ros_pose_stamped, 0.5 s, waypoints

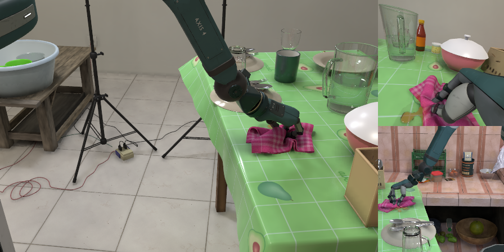R 725 264 817, 18 49 -85, 97 -23 7, 2, tips 14 34 123, 21 46 124, 5 55 120. Camera 573 -662 1331, -10 87 -48, 99 11 1
pose: {position: {x: 0.7249, y: 0.2640, z: 0.8172}, orientation: {x: -0.750, y: -0.603, z: -0.232, w: 0.139}}
gripper: {position: 0.0017}
thumb: {thumb_x: 0.0141, thumb_y: 0.0339, thumb_z: 0.1231}
index: {index_x: 0.0211, index_y: 0.0457, index_z: 0.1241}
middle: {middle_x: 0.0048, middle_y: 0.0555, middle_z: 0.1200}

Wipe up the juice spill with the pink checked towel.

pose: {position: {x: 0.7065, y: 0.3316, z: 0.8144}, orientation: {x: -0.733, y: -0.626, z: -0.223, w: 0.143}}
gripper: {position: 0.0000}
thumb: {thumb_x: 0.0187, thumb_y: 0.0610, thumb_z: 0.1115}
index: {index_x: 0.0181, index_y: 0.0264, index_z: 0.1140}
middle: {middle_x: 0.0044, middle_y: 0.0578, middle_z: 0.1221}
